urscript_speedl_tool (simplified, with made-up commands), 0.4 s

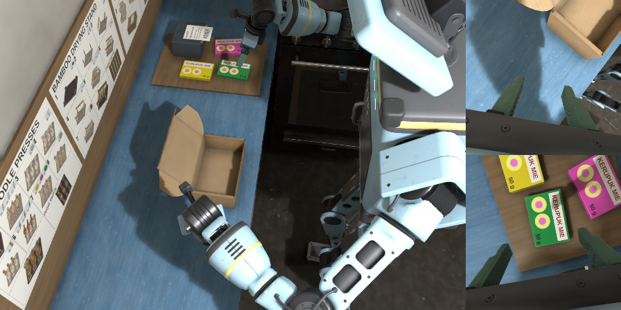R 20 1126 1190, -30 95 8, 23 -1 97, 98. L -98 1111 529, -8 93 35, 96 -3 28, 56. Base. Camera 2048, -1 83 56, 100 1 0

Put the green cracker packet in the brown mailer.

right: speedl(in_tool([0.005, 0.018, 0.135, 0.01, -0.02, 0.01]), a=5)
right: rq_move(28)
left: speedl(in_tool([0.000, 0.000, 0.000, 0.00, 0.00, 0.00]), a=5)
left: rq_move(124)
set_base([0.000, 0.000, 0.000])
